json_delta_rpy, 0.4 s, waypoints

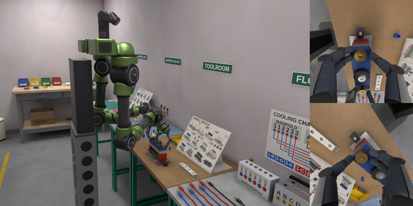R 403 -74 989, 0 0 -100, -78 62 0, 37, tips 0 -28 146, 12 27 146, -12 27 146. L 405 84 988, 0 0 -100, 99 -14 0, 38, tips 0 28 145, 12 -27 147, -12 -27 147. Base. Camera -322 -1433 1660, 42 87 -24, 90 -43 2

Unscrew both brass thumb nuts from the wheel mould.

{"right": {"position": {"x": 0.3, "y": 0.2, "z": 0.1}, "rotation": {"roll": 0.0, "pitch": 0.0, "yaw": 0.1}, "grip": 0.21, "thumb": {"thumb_x": 0.0, "thumb_y": 6.7, "thumb_z": -0.4}, "index": {"index_x": 0.0, "index_y": -5.5, "index_z": 0.0}, "middle": {"middle_x": 0.0, "middle_y": -5.5, "middle_z": 0.0}}, "left": {"position": {"x": 0.0, "y": -0.1, "z": 0.1}, "grip": 0.19, "thumb": {"thumb_x": 0.0, "thumb_y": -6.7, "thumb_z": 0.0}, "index": {"index_x": 0.0, "index_y": 7.9, "index_z": 0.0}, "middle": {"middle_x": 0.0, "middle_y": 7.9, "middle_z": 0.0}}}
